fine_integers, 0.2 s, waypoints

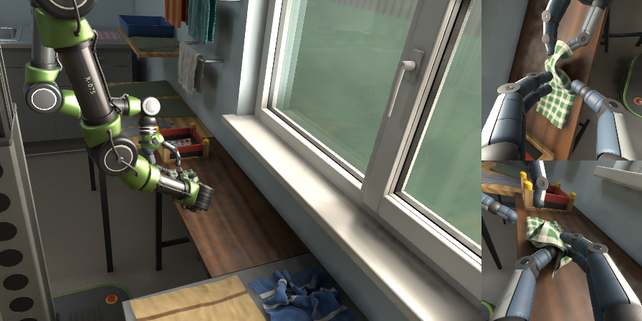R 450 64 70, 44 87 -24, 87 -34 36, 0, tips 0 -5 146, 12 5 148, -12 6 148. L 404 134 98, 54 -44 -72, -84 -17 -52, 28, tips 0 23 146, 12 -22 146, -12 -22 147. Base. Camera 63 -1060 822, 41 78 -48, 91 -41 10
45026,6412,6997,-16096,-14677,-15988,0,0,-486,14612,1152,522,14806,-1151,551,14765,40394,13365,9755,-20506,19867,-11547,2826,0,2344,14578,1151,-2174,14633,-1152,-2211,14677,0,0,0

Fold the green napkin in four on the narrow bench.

45224,5882,7797,-14594,-16825,-16275,0,0,2821,12347,1151,-2324,13125,-1151,-2227,13169,40768,15392,10255,-19651,21433,-10979,2799,0,2337,14582,1151,-2228,14629,-1152,-2179,14670,-24,-3,0
